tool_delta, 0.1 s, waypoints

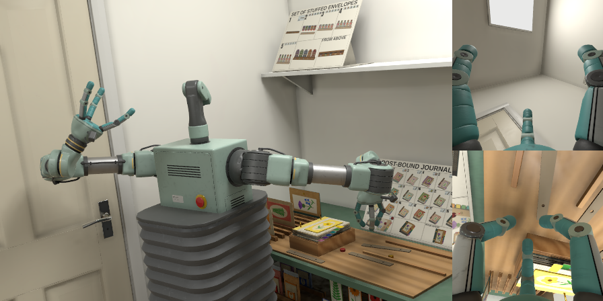R 464 672 1899, -2 100 8, -92 1 -38, 39, tips 0 -27 146, 24 14 146, -23 14 146. L -359 76 1566, 64 -75 16, 76 64 -8, 142, tips 0 82 147, 71 -41 147, -71 -41 147. Base. Camera 756, -2 17 98, 99 11 0

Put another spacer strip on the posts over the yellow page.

R571497521496509444501t500500500i501500500m500500500 L500500501500500500500 B500500501
